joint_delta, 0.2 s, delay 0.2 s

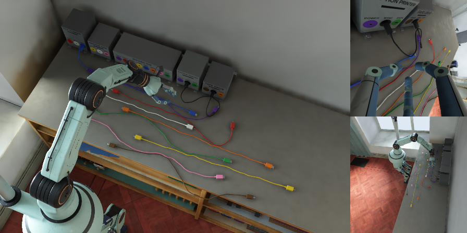R joints 4 48 81 114 -52 4, 607 -227 924, 14 -74 -66, -80 -47 36, 33, tips 0 -24 147, 21 12 147, -21 12 147. Torso joints 286. Base. Camera -202 -557 2512, 41 15 -90, 36 -93 0

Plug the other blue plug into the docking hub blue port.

R530595309616378442500t500499500i500500500m500500500 B500500500
